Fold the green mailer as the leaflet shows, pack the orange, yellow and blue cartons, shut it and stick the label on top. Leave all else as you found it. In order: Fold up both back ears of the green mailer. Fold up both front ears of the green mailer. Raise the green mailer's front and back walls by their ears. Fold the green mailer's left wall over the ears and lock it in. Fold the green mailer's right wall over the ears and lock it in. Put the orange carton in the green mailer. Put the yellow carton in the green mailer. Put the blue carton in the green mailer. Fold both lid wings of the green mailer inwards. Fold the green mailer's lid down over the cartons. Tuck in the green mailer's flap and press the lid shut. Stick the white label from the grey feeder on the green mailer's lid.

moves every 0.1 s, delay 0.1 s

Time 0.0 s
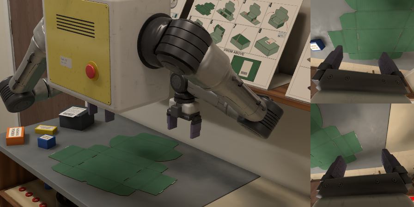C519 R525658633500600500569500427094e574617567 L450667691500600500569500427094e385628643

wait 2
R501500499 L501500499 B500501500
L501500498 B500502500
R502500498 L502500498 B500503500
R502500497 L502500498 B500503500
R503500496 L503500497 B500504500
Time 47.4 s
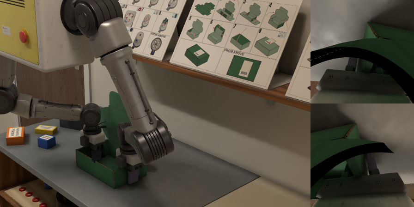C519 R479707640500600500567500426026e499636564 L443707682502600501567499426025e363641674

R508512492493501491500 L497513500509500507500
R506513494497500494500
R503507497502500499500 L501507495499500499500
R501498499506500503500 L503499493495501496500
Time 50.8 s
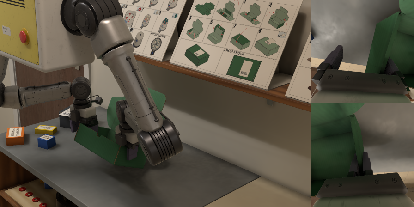C519 R480684637503599514567508426008e503631553 L435681681503600499574497433094e353639672

R499516499511501485500e487502489 L500483497
R499516499511501484500e487503491 L500485497
R500516499510501484500 L500490497
R498514498509501486500
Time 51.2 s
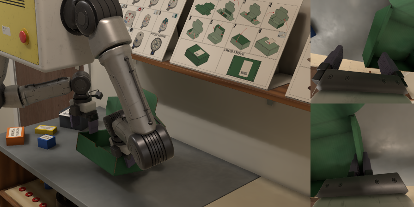C519 R480690637524593529566506425008e498632549 L435674680503600500574497433094e353639672

R498509499506501491500 L500500500
R499503500503500497500
hold
hold
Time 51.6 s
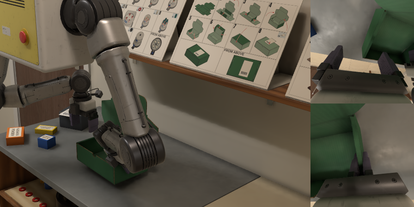C519 R479694637536586536566504425008e493634547 L435673679503600500574498433094e354639671

hold
hold
hold
hold
hold
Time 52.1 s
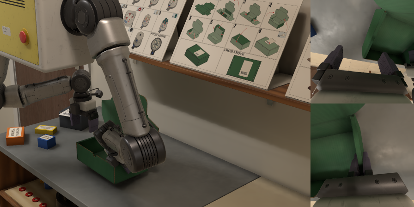C519 R480694637536586536566504425008e493634547 L435673679503600500574498433094e354639672

hold
R500499500 L500499500
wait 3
R501508499498500499500
R502516498497499499500
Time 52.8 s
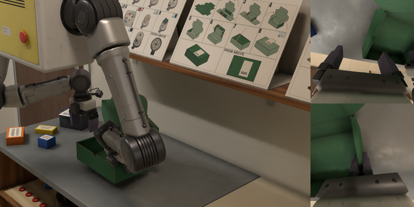C519 R480694637536586536566504425008e493634547 L435673679503600500574498433094e354639671

R502517499498499499500 L500500500
R501512499499500500522
R500506500
R500502500500500500500
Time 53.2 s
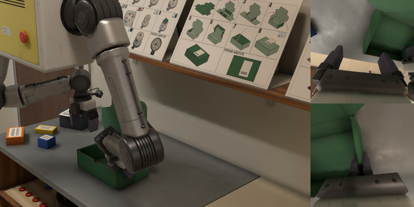C519 R480700636537587534567500426008e492635548 L435673679503600500574498433094e354639671

hold
hold
hold
hold
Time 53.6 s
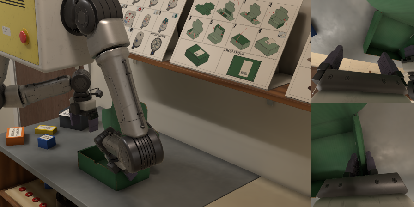C519 R480700636537587534567500426027e492635548 L435673679503600500574498433094e354639671

hold
R500498500
R500484499498500502500
R499468499495500505500e512494499
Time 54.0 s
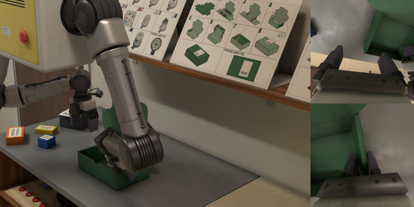C519 R480700636537587534567501426030e492635548 L435673679503600500574498433094e354639671

R499458499493500507500e516494500
R500456498493500508500e516494500
R504465492497499511497
R509477486502497514509
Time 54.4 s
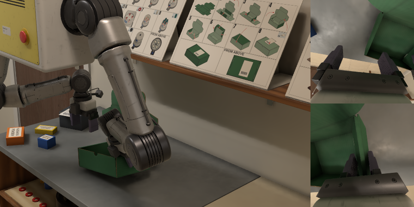C519 R480685635529592527567501426030e497632548 L435673679503600500574497433094e354639671

R513486481505497516500
R514489479506497517500
R514490478507497518500
R514490478507496518472
